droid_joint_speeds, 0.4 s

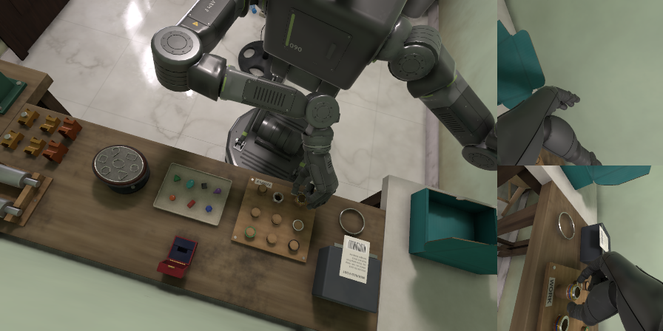R joints 102 0 -95 108 -137 72 -144, 433 165 54, 51 -15 -85, 32 95 2, 21, tips 15 21 125, 15 73 126, 6 43 74, -10 40 66, -21 39 59. L joints 18 65 62 143 73 -90 141, 358 385 378, 85 -51 10, -51 -77 38, 96, tips 15 12 123, 21 -106 124, 4 -106 125, -13 -107 122, -28 -104 102. Torso joints 188. Camera 686 82 685, -38 -11 -92, -48 87 9

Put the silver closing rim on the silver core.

[0.01, -0.01, 0.02, -0.29, 0.11, -0.26, -0.27, 0.78, 0.000, 0.000, 0.000, 0.000, 0.000, 0.000, 0.000, 0.000, 0.000, 0.000, 0.000, 0.000, 0.000, 0.000, 0.000, 0.00, 0.00, 0.00, 0.00, 0.00, 0.00, 0.00, 0.00, 0.000, 0.000, 0.000, 0.000, 0.000, 0.000, 0.000, 0.000, 0.000, 0.000, 0.000, 0.000, 0.000, 0.000, 0.000, 0.000]
